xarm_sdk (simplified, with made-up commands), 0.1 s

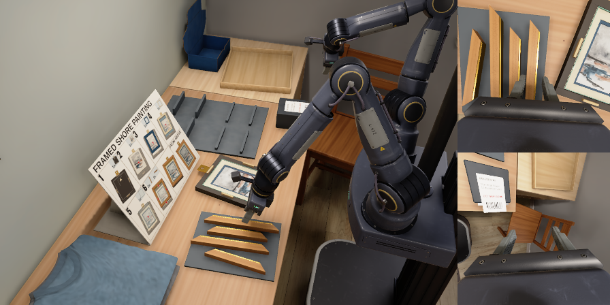R 355 -396 278, 15 -57 -81, 21 -78 59, 76. L 472 250 58, 31 3 -95, 11 -99 1, 35. Base. Camera 256 1134 1080, 23 -73 -65, -95 -31 1
right.set_servo_cartesian([354.7, -395.6, 277.6, 144.2, 0.2, 15.1])
right.set_gripper_position(587)
left.set_servo_cartesian([472.0, 250.1, 58.5, 179.5, -18.1, 6.7])
left.set_gripper_position(268)
base.move(0.0, 0.0, 0.0)

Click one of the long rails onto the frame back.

right.set_servo_cartesian([354.9, -395.6, 277.6, 144.2, 0.2, 15.1])
left.set_servo_cartesian([473.4, 250.1, 55.2, 179.5, -18.1, 6.8])
